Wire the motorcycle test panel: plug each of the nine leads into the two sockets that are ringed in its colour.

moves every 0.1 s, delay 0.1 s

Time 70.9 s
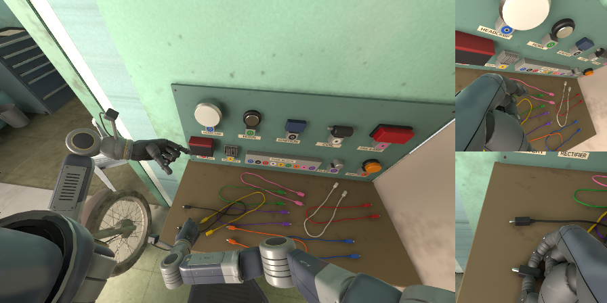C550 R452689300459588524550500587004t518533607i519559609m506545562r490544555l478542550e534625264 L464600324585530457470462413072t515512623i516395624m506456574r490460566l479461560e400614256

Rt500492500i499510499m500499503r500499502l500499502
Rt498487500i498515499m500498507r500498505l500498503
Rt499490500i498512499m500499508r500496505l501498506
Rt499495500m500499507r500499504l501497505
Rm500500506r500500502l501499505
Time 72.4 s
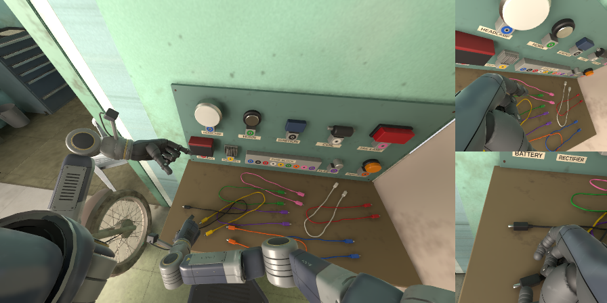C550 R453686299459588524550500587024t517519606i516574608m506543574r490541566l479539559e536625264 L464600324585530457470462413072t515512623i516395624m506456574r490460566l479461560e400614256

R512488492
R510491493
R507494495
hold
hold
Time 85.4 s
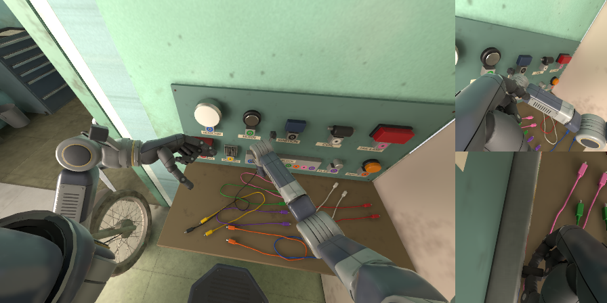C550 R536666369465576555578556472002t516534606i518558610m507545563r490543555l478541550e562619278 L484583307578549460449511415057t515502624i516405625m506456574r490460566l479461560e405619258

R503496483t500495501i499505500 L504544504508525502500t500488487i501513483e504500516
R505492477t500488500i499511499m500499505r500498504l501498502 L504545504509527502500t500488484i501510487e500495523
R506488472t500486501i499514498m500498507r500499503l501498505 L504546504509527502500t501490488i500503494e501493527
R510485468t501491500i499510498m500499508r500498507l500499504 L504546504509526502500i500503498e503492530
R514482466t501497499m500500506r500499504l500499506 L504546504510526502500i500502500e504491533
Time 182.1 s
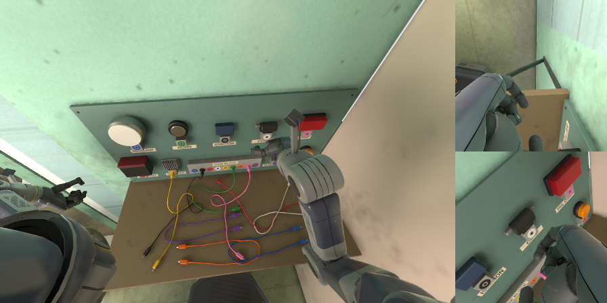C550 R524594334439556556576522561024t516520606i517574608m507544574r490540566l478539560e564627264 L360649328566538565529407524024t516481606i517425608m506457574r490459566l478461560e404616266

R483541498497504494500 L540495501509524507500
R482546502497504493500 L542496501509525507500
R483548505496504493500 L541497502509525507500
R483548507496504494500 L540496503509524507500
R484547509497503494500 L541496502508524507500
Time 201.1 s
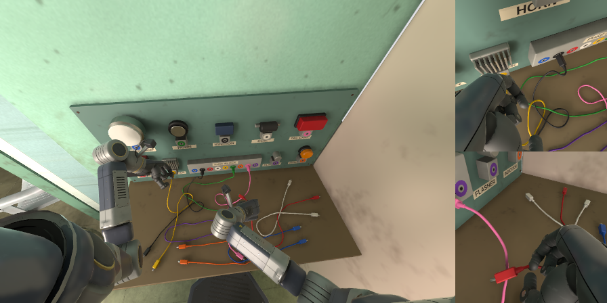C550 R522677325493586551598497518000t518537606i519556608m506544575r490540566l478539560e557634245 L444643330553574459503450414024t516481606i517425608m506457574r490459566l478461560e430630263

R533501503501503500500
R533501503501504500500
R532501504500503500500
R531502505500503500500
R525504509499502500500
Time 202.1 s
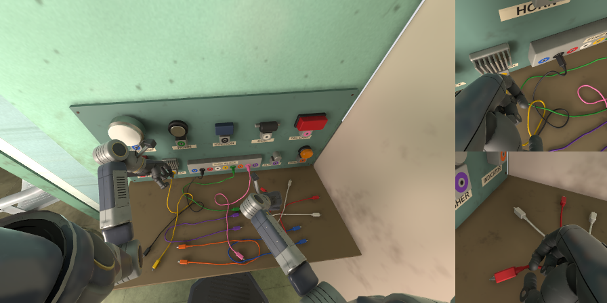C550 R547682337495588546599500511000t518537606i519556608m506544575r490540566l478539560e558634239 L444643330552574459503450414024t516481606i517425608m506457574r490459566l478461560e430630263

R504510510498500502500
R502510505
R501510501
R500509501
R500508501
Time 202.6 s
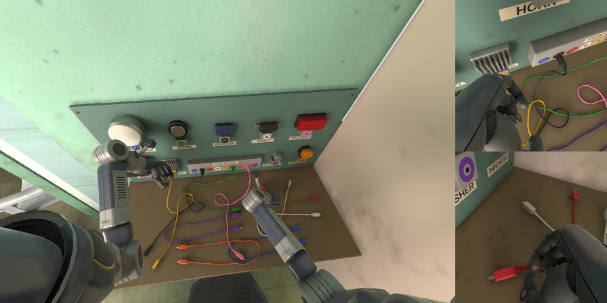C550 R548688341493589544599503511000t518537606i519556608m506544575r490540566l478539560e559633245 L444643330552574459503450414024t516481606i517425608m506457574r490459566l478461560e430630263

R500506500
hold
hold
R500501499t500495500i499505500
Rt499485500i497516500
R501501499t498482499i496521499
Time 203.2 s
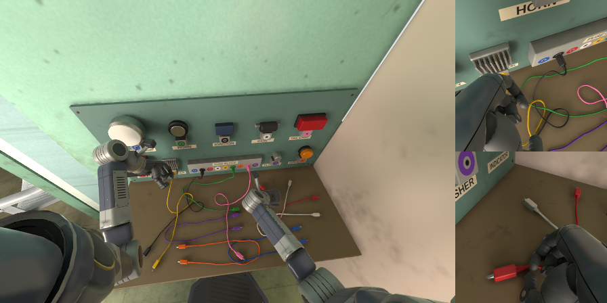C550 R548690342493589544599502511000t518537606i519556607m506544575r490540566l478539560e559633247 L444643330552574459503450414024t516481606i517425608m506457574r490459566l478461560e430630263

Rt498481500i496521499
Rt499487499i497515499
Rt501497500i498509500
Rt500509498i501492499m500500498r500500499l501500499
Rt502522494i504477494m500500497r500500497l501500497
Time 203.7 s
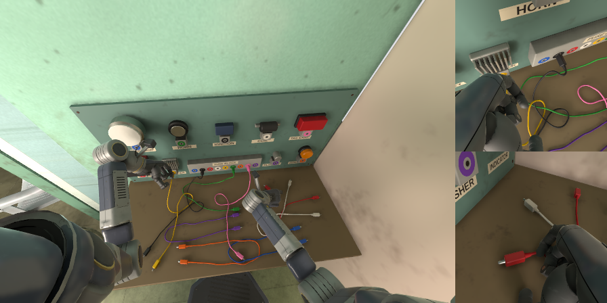C550 R548690342493589545599503511030t517517606i516580606m506544575r490540566l478539560e559633247 L444643330552574459503450414024t516481606i517425608m506457574r490459566l478461560e430630263

Rt503531488i506468487m500500497
Rt503525490i505475489m500500497r500500497
Rt498485505i497513507m500500503r500500502l500500502
R501499499t498477508i496522511m500500503l500500502
R502499499t498473507i496526509m500500504
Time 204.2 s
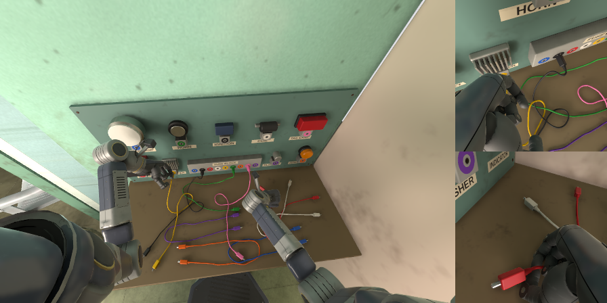C550 R548691342493589544599503511000t518541600i520555600m506543571r490540563l479539557e559633246 L444643330552574459503450414024t516481606i517425608m506457574r490459566l478461560e430630263

R503500499t499489502i498514503l500500501
R504502499t500499500i499508502
R505502499t500504499i499504502
R505502498
R504502498i499502503
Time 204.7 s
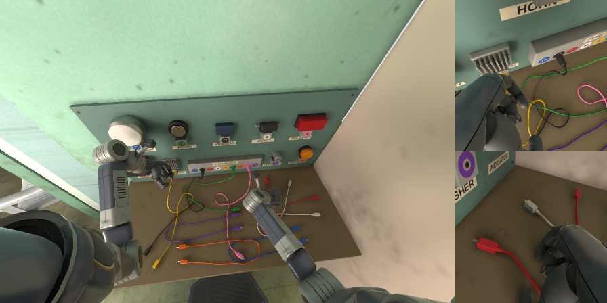C550 R549690342493589545599502511025t517520607i517576607m506543575r490540566l479539560e559633246 L444643330553574459503450414024t516481606i517425608m506457574r490459566l478461560e431630263

R504502499
R504502499i499501502
Ri499502502
R503503498i499502502
hold
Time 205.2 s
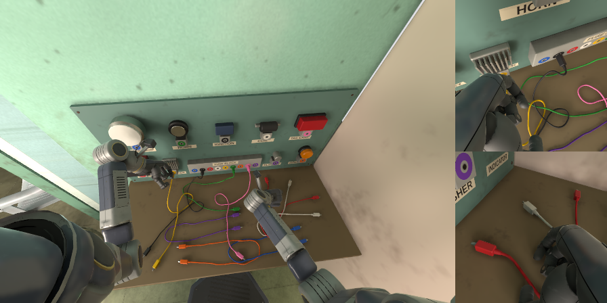C550 R550690342493589545599502511022t517521606i516574608m506543575r490540566l479539560e559633246 L444643331553574459503450414024t516481606i517425608m506457574r490459566l478461560e431630263

hold
Ri499503502
hold
hold
R501500499500500500500
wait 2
Ri499502500
R501500499
hold
Ri499501500
hold
Ri500499500
Rt500498501i500502500
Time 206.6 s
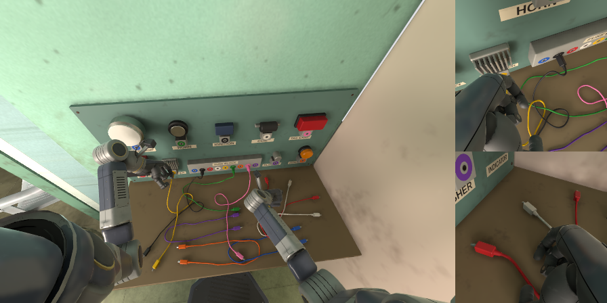C550 R550690342493589545599502511023t517521606i516574608m506543575r490540566l479539560e559633246 L444643330552574459503450414024t516481606i517425608m506457574r490459566l478461560e430630263

Rt500498500
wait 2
R501496499i500500499
R501490499
R502485502i500499499
R503483508502499499500i500499500
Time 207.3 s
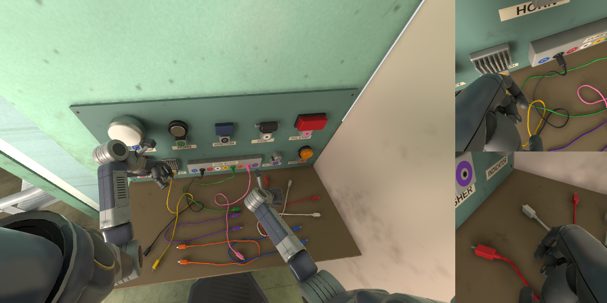C550 R550687342493589545599502511025t517519606i516576607m506543575r490540566l479539560e559633245 L444643330552574459503450414024t516481606i517425608m506457574r490459566l478461560e430630263

R504485514504499498500
R504490518504499498500
R503495517504499498500
R503500513503500499500
R502502508502500499500
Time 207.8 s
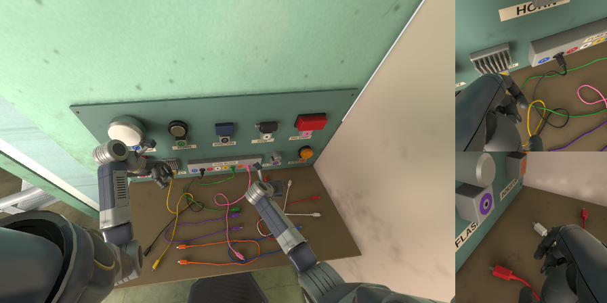C550 R552682350495587550599498512024t517519606i516575607m506543575r490540566l479539560e560632250 L444643330552574459503450414024t516481606i517425608m506457574r490459566l478461560e430630263

hold
hold
hold
R500503503t500504500i500495500
R499506508501500500500
R498509512
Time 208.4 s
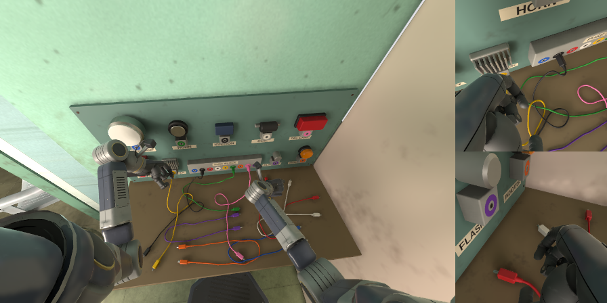C550 R552683353496586551599497512024t517520606i516574607m506543575r490540566l479539560e560632253 L444643330552574459503450414024t516481606i517425608m506457574r490459566l478461560e430630263

R498511513i500495500
R499511509
R500510503t500502500i500495500
R500508500t501503500i501495500
R500505499t501504500i501495500
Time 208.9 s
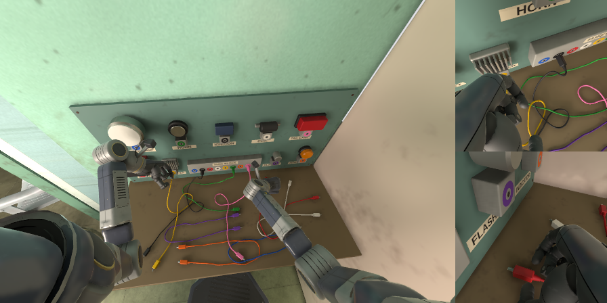C550 R552689358496586551599497512016t517524606i517566608m506543575r490540566l479539560e559630259 L444643330552574459503450414024t516481606i517425608m506457574r490459566l478461560e430630262

R501502499t501504500i501495500
Rt500504500i500495500
Ri500495500
Rt499504500i500495500
Rt500504500i501495500
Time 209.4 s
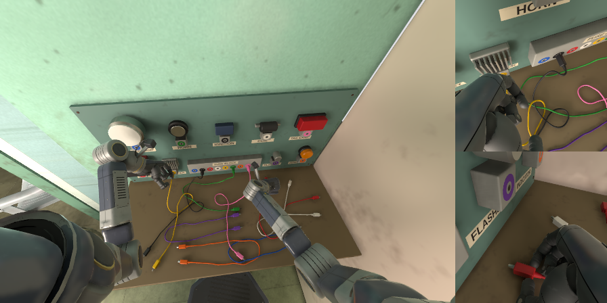C550 R551690358496586551599497512006t518530606i518559608m506543575r490540566l479539560e559630260 L444643330553574459503450414024t516481606i517425608m506457574r490459566l478461560e430630263

Rt500504500i501495500
Rt500505498i501495497m500500499
Rt501516491i503485489m500500497r500500497l500500498
Rt503526483i506477479
Rt503525483i506476479m500500497r500500497l501500497
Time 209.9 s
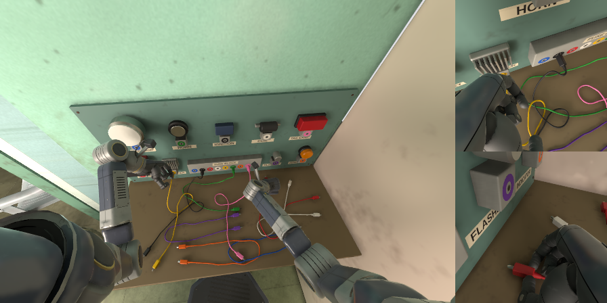C550 R551690358496586551599497512002t518533606i519557609m506543573r490540565l479539559e559630260 L444643330552574459503450414024t516481606i517425608m506457574r490459566l478461560e430630263

Rt504527480i507474476m500500497r500500497l501501497
Rm500500497r500500497
Rt502525482i506475478m500500497r500500497l500500498
Rt502526480i507473476m500500497r500500497l500500498
R500498499m500500497l500500498
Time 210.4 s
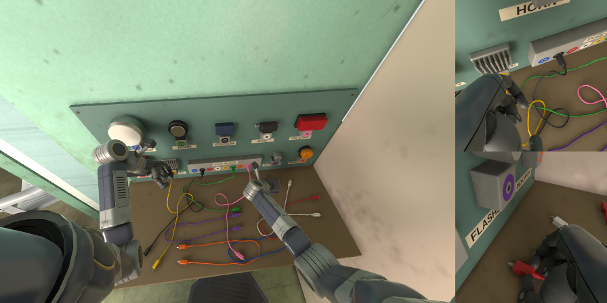C550 R551690358496586551599497512001t519534607i519557609m507544568r490540560l479540555e559630260 L444643330552574459503450414024t516481606i517425608m506457574r490459566l478461560e430630263

R500495499m500500497r500501497l500501498
R501488498t502525481i507474477m500500497l500501498
R501481496500500501500t501521485i505477481m500500497r500501498l500501498
R499471491500500503500t501517488i505480484m500500497r500501497l500501498
R498462486500500505500t500513491i504483488l500501498
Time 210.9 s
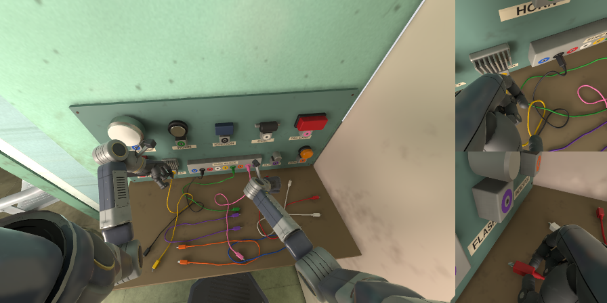C550 R551684357495586551599498512001t519534607i519557609m507544564r490541557l478541552e559630258 L444643330552574459503450414024t516481606i517425608m506457574r490459566l478461560e430630263

R495457481500500506500t500512491m500501499r499501499
R492455477500500507500t500515489i504481486m500502499r499502500
R487456475499500508500t501518487i505479483m500502500
R482457475499500508500t501521485i506477481l500500501
R476460475499500509500t502524483i506475478m500500501
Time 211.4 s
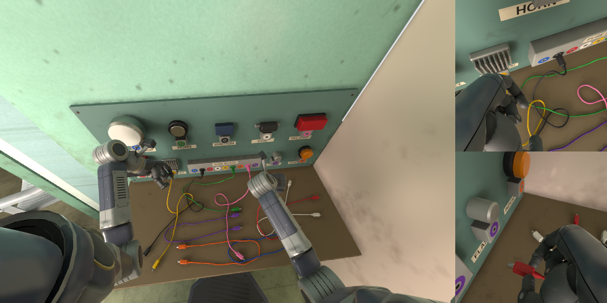C550 R546660346484585550599511512002t519534606i519557609m507545562r490543555l478542550e559633248 L444643330552574459503450414024t516481606i517425608m506457574r490459566l478461560e430630263

R470464475499499509500t502526480i507473475
R465468477499499508500
R460473479499500508500e499496517
R455480481499500508500e497495521
R452486484499500509500
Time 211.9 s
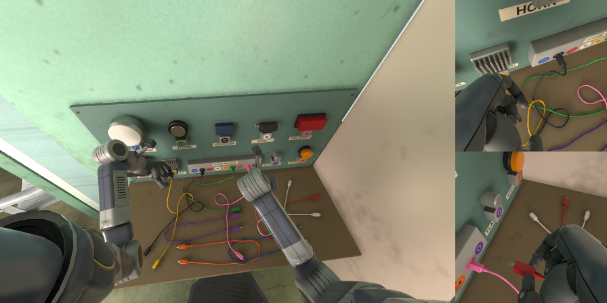C550 R528643334471582549596527512002t519534607i518558609m507545562r490543555l478542551e558633250 L444643330552574459503450414024t516481606i517425608m506457574r490459566l478461560e430630263

R449493488499499509500
R449501492499499508500
R451510496499499508500t502524481i507473476
R453518501499500509500
R458526507499500509500t502525480i507472475
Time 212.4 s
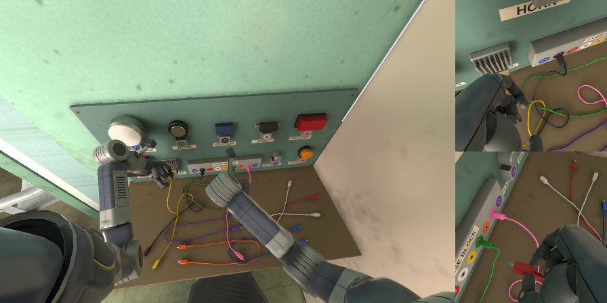C550 R500644329458578547590541513002t519535607i518558609m507545562r490543555l478542551e552630260 L444643330552574459503450414024t516481606i517425608m506457574r490459566l478461560e431630263

R463531512500499509500
R470535517500499509500
R478536521500500508500
R485531522499500507500
R491523521500499505500
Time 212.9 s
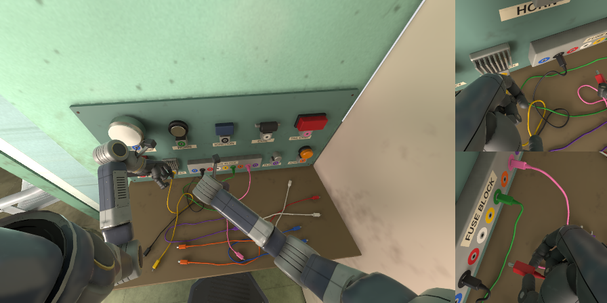C550 R482661338447571546583554512002t519535607i518558609m507545562r490543555l478542551e546627264 L444643330552574459503450414024t516481606i517425608m506457574r490459566l478461560e431630263

R496513516500499503500
R499505510e500496509
R501501505t501524482i506473476
Rt501520485i506476480m500500499l500500499
Rt500516489i505479484m500501498r500501498l500501498
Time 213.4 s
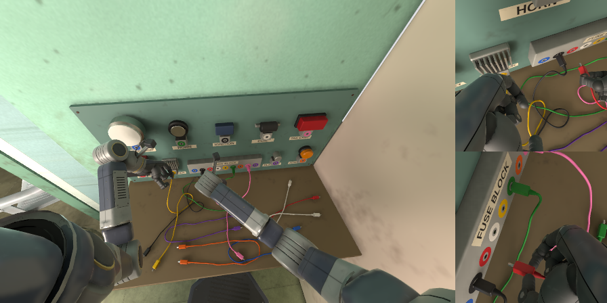C550 R480666344444569545581557512002t519535607i519558609m507545562r490543555l478542551e544625268 L444643330552574459503450414024t516481606i517425608m506457574r490459566l478461560e431630263

Rt499512492i503483488
Rt499510493i504484489r500500499l501500500
R500499500m500499501r500500501
R500499505501500501500
R499499510
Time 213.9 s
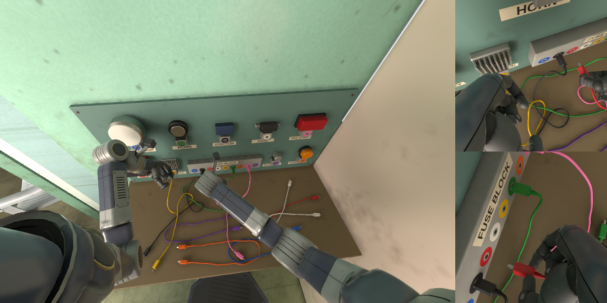C550 R480666345444569546581557513002t518534606i518557609m507546561r490544555l478542550e544625268 L444643330552574459503450414024t516481606i517425608m506457574r490459566l478461560e431630263

R499500515501499500500
R498500517
R499499514
R500499509500502500500
R501499505498504500500
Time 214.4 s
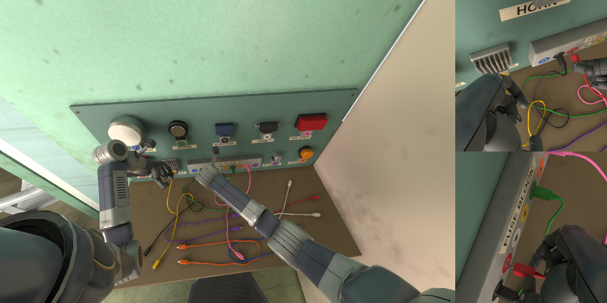C550 R478666353443568546581558514002t518534606i518557609m507545562r490544555l478542550e542622273 L444643330552574459503450414024t516481606i517425608m506457574r490459566l478461560e431630263

R500498504497504500500t501512493i504483488m500500501l500500501
R500497503499503500500t502515491i505481486r500499501
R500498502t503518489i505478483
Rt504521486i506476480
Rt504524484i506474477
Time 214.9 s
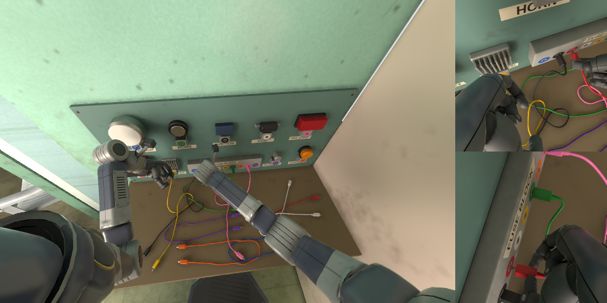C550 R479666354446570547582557508002t516534606i518557609m507545563r490543556l478542551e540620275 L444643330553574459503450414024t516481606i517425608m506457574r490459566l478461560e431630263

Rt505526481i507473474
hold
Rt505528479i507470473
hold
hold
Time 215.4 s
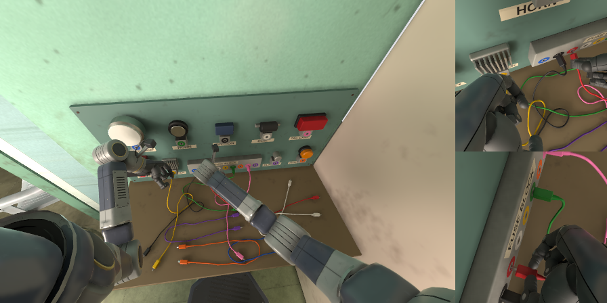C550 R478666354446570547581557508002t516535606i519558609m507545563r490543556l478542551e540620275 L444643330552574459503450414024t516481606i517425608m506457574r490459566l478461560e431630263

R500498501498502500500
R500498502496505500500
R500498504495508500500
R499498507495509500500
R499497509496506500500
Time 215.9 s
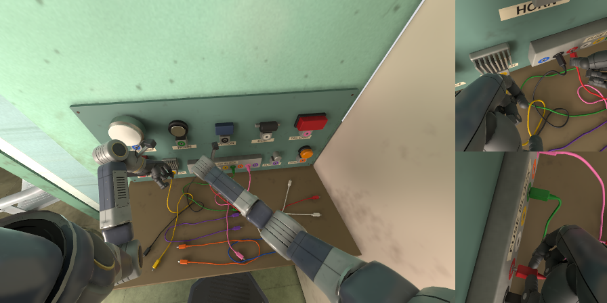C550 R478666355450573547582557497001t515536606i519559609m507545563r490543556l478542551e537618278 L444643330552574459503450414024t516481606i517425608m506457574r490459566l478461560e431630263

R500497510498503500500t508526481i508469472
R501498509
R501498508
R501499506
R501499503
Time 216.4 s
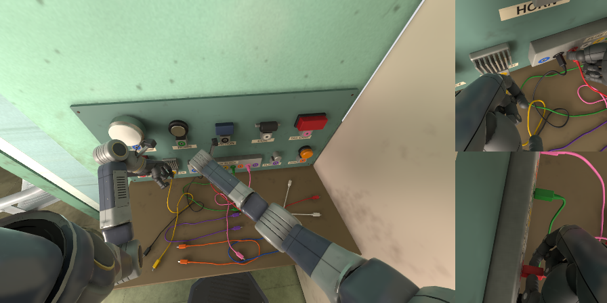C550 R478666359452575546582557492001t515536605i518559609m507545563r490543556l478542551e533614282 L444643331552574459503450414024t516481606i517425608m506457574r490459566l478461560e431630263

R501499500
R502499498
hold
Rt507525483i508470473r500500499
Rt506521487i507472478m500500499r500501499
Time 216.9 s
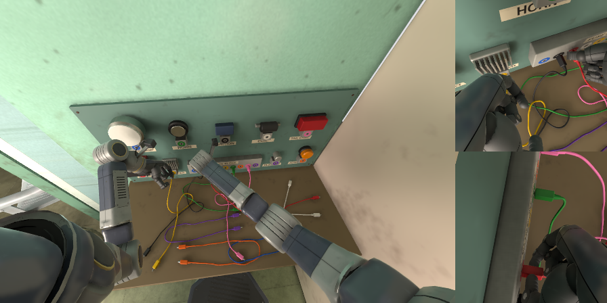C550 R478666358452574547582557493001t515536606i518559609m507545563r490543556l478542551e534614281 L444643330552574458503450414024t516481606i517425608m506457574r490459566l478461560e431630263

Rt506517490i506475481r500501498l500500499
Rt505513493i505479485m500501498
Rt505512494i504481487m500500499
Rt502507497i502490494r500500501
R500499499t500501500i500501500m500499501r500500501l500500501
